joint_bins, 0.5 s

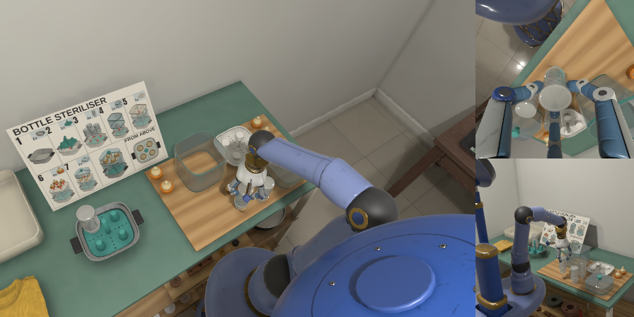R joints -58 -19 -66 129 -19 59 -9, 339 -90 156, 1 0 -100, 98 22 1, 42, tips 0 -28 146, 25 15 146, -25 15 146. Torso joints 515. Base. Camera 4 348 1111, 38 -42 -82, -57 -81 14

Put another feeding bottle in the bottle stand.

111 158 170 104 163 142 185 49 128 126 129 130 129 129 127 129 129 128 128 128 128
